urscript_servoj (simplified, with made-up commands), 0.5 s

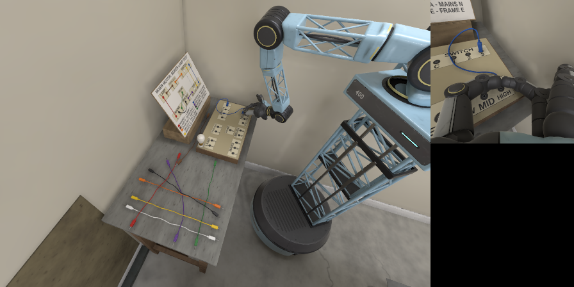R joints 48 91 -13 114 8 -84 105, 313 -546 873, 38 -79 -47, -89 -46 5, 0, tips 0 -13 158, 30 115 165, 0 7 160, -30 111 168. Torso joints 843. Base. Camera 820 333 1732, -20 -58 -79, -96 26 6
servoj([0.8462, 1.5953, -0.2234, 1.9854, 0.1334, -1.4655, 1.8323])
rq_move(255)
set_thumb([0.000, -0.013, 0.158])
set_index([0.030, 0.115, 0.165])
set_middle([0.000, 0.007, 0.160])
set_ring([-0.030, 0.111, 0.168])
set_torso([0.843])
set_base([0.000, 0.000, 0.0000])

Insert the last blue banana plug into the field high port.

servoj([0.8451, 1.5914, -0.2220, 2.0039, 0.1341, -1.4801, 1.8330])
rq_move(216)
set_thumb([0.000, -0.024, 0.158])
set_index([0.030, 0.124, 0.158])
set_middle([0.000, 0.022, 0.160])
set_ring([-0.030, 0.124, 0.157])
set_base([0.000, 0.000, -0.0001])
